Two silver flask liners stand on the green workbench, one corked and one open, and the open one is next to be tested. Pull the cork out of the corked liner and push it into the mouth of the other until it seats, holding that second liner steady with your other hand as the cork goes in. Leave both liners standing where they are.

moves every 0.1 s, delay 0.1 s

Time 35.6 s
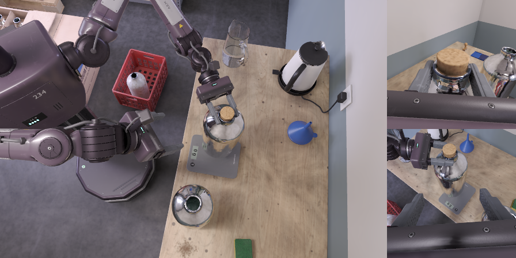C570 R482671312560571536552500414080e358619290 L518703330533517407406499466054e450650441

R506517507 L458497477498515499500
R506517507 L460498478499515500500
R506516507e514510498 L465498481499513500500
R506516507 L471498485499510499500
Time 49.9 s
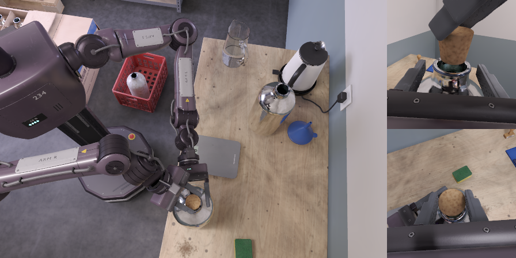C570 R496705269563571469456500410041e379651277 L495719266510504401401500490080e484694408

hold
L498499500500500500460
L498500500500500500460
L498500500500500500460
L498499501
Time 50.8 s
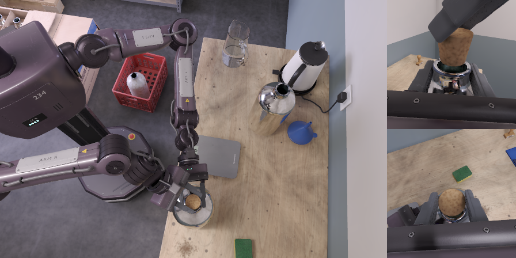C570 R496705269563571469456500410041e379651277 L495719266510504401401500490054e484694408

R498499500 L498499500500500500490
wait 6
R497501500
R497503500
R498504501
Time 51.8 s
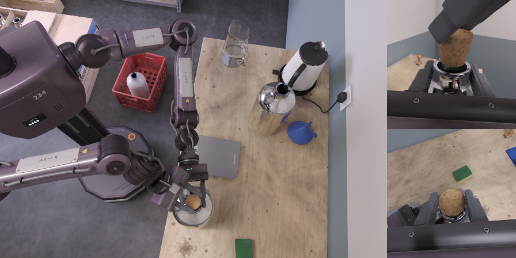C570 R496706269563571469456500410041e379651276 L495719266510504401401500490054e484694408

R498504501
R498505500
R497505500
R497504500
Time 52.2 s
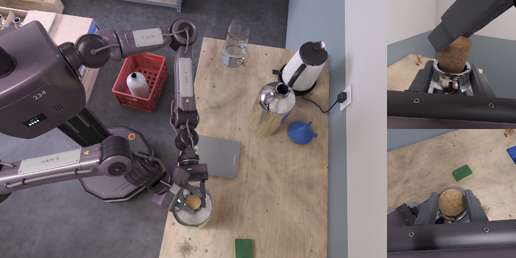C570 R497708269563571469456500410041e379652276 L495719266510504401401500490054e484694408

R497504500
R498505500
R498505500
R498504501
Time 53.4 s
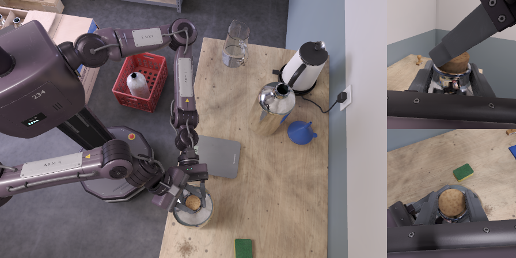C570 R496712269565569469456501410041e379655275 L495719266510504401401500490054e484694408

R498517500
R498520500
R498522500
R498525500
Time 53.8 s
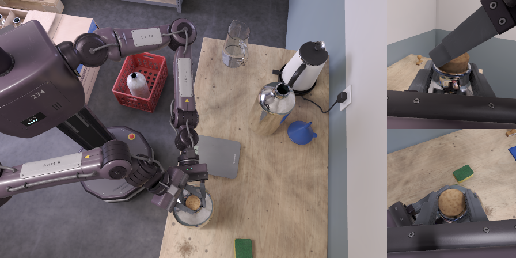C570 R496713269566568468456501410041e379655274 L495719266510504401401500490054e484695407

R498526500
R500500499500500500500 L500500499
hold
hold
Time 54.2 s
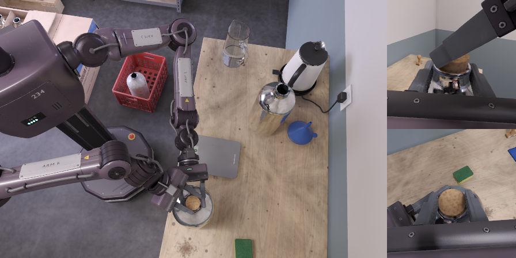C570 R497712269566568468455501410041e379655274 L495719266510504401401499490054e484695408

L498501501
hold
hold
hold
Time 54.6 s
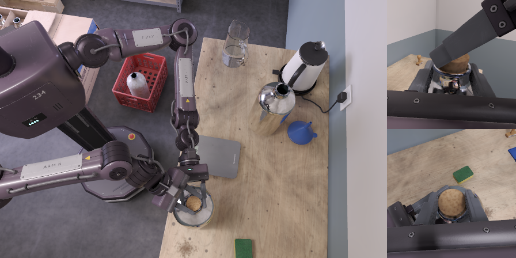C570 R497712269566568468455501410041e378655274 L495719266510504401401499490054e484695408

R499499501
R498498501
hold
R498497500
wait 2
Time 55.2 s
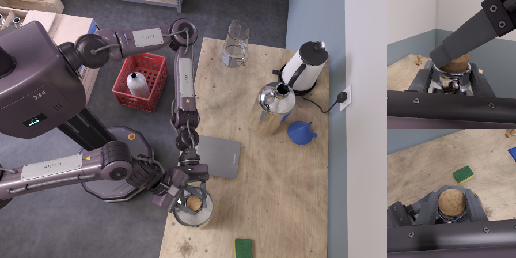C570 R497712269566568468455501410041e378655274 L495719266510504401401499490054e484694408

R498499501 L498499501500500500500
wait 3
R497499500500500500529 L498499500500500500526
hold
hold
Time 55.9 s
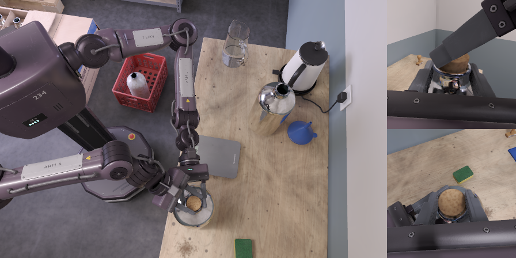C570 R497712269566568468455501410042e378655274 L495719266510503401401499490054e484694408

hold
hold
hold
hold
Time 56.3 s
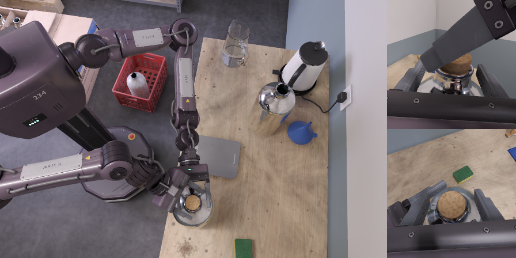C570 R497712269566568468455501410070e378655274 L495719266510503401401499490080e484694408

hold
R497498501 L498499502
R496496502 L497500504500500499500
R493490503 L497500510
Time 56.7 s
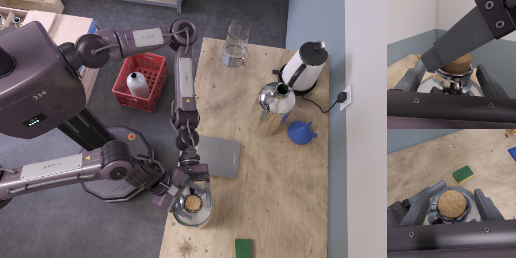C570 R496711269566568468456501410070e378654274 L495719267510503401401500490080e484694408

R487482505 L496498521
R480473508500500500540 L494496532500500500530
R474466512 L493495541
R471462513 L493492546
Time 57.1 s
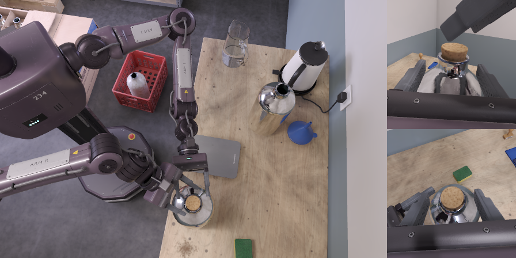C570 R489701272566568468456501410070e372648271 L494718279511504401401499489083e480685418

R472462513 L493490546
R476467511 L494491540
R483477507 L496494528
R490486503 L497496515
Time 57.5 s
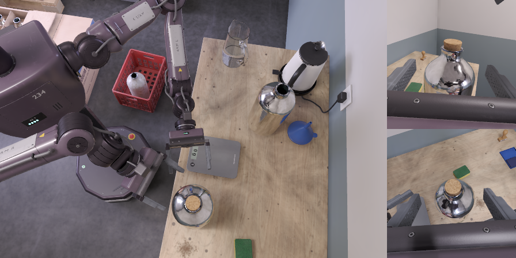C570 R479687277566568468456501410110e366640270 L492715297511504401401500489110e473671428

R495494500 L499498505
hold
hold
hold
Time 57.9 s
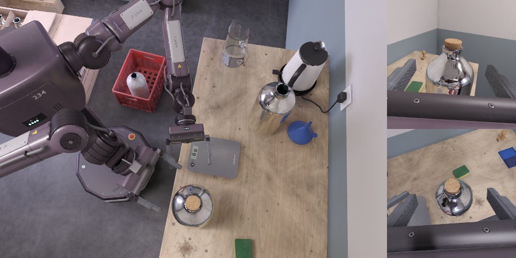C570 R479686277566568468456501410110e365640270 L492715298510504401401499490110e473669429

hold
hold
R498499501 L498499502
hold
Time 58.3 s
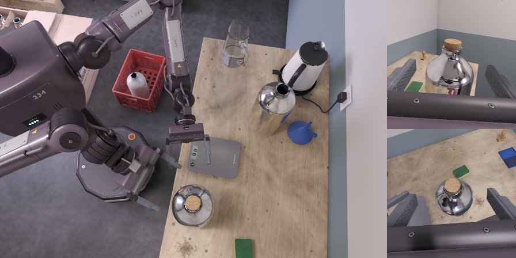C570 R479686277566568468456501410110e365639270 L492714298510503401401499490110e473669429

hold
hold
hold
hold
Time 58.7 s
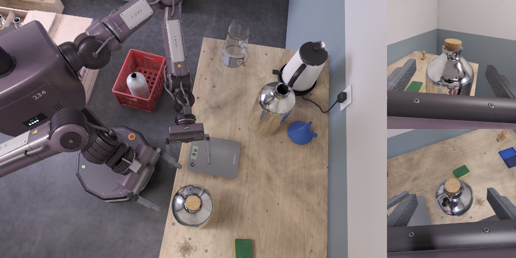C570 R479686277566568468456501410110e365639270 L492714298510504401401499490110e472669429

hold
hold
hold
hold
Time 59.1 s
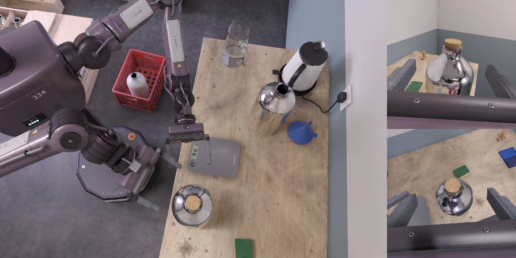C570 R479686278566568468456501410110e365639270 L492714298510504401401499490110e472669429

hold
hold
hold
hold
R498499501
done
